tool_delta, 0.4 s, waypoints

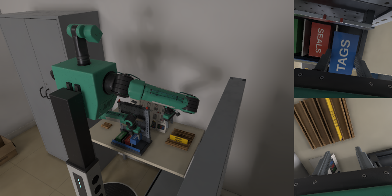R 152 963 1309, 4 100 3, -59 5 -81, 59. L -128 1025 1240, 12 96 24, 87 1 -49, 54. Base. Camera 1149, -2 48 88, 100 4 0

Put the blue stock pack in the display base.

R500500500 L507512514499499500498 B500500500
